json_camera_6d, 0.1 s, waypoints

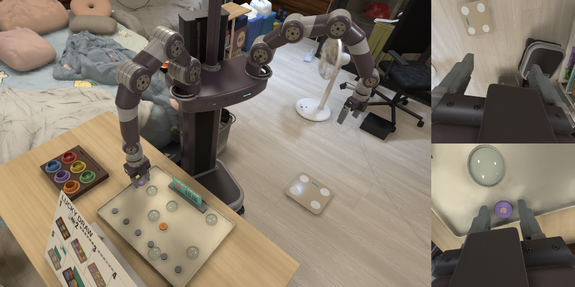R -323 163 1198, -1 72 69, -74 46 -50, 48. L 630 -122 1314, -7 68 73, -87 31 -37, 94. Base. Camera 1023, 7 -68 -73
{"right": {"position": [-0.323, 0.163, 1.198], "rotation": [0.674, 0.516, -0.528, -0.738, 0.457, -0.497], "gripper": 0.048}, "left": {"position": [0.630, -0.122, 1.314], "rotation": [0.482, 0.661, -0.575, -0.873, 0.312, -0.374], "gripper": 0.094}, "base": [0.000, 0.000, 0.000]}

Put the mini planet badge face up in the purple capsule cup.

{"right": {"position": [-0.323, 0.165, 1.201], "rotation": [0.675, 0.515, -0.528, -0.738, 0.454, -0.499], "gripper": 0.048}, "left": {"position": [0.629, -0.123, 1.314], "rotation": [0.482, 0.660, -0.576, -0.873, 0.312, -0.374], "gripper": 0.094}, "base": [0.000, 0.000, 0.000]}
